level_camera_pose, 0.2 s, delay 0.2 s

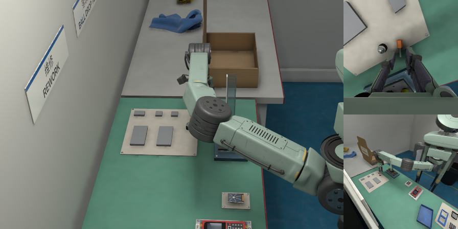R 58 1027 1412, 0 100 0, 58 0 82, 26. Base. Camera 1059, -2 58 81, 100 4 0
R514757603500600500558500582026 B500500500

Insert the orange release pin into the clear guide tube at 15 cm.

R506755609500600500558500582026
